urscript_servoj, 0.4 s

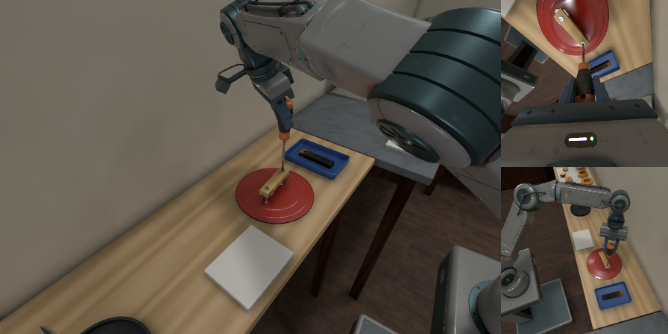R joints -34 48 -70 76 22 88 96, 581 -97 209, -23 -31 -92, 81 -59 0, 33. Torso joints 482. Base. Camera 341 392 507, 44 -64 -63, -83 -55 -2
servoj([-0.5995, 0.8442, -1.2290, 1.3214, 0.3847, 1.5321, 1.6676])
rq_move(180)
set_torso([0.482])
set_base([0.000, 0.000, 0.0000])

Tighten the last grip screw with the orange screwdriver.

servoj([-0.6164, 0.8219, -1.2362, 1.3308, 0.3611, 1.5195, 1.6372])
rq_move(255)
set_base([0.000, 0.000, -0.0001])
